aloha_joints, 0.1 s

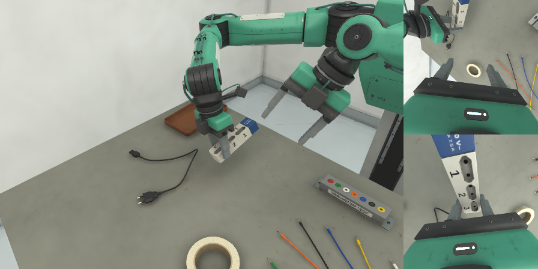R joints 81 64 -81 105 97 -86 54, 551 -330 87, -5 20 -98, 24 95 19, 42. L joints 108 9 -92 99 -91 64 -69, 539 -159 244, 30 -40 -87, -22 85 -47, 82. Torso joints 570. Camera 986 63 599, -54 -58 -61, -70 71 -6
[1.889, 0.165, -1.611, 1.735, -1.597, 1.117, -1.196, 0.75, 1.417, 1.109, -1.418, 1.833, 1.690, -1.499, 0.951, 0.38, 0.570]

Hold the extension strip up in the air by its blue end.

[1.878, 0.148, -1.631, 1.777, -1.707, 1.061, -1.054, 0.71, 1.413, 1.098, -1.410, 1.777, 1.739, -1.518, 1.053, 0.29, 0.570]
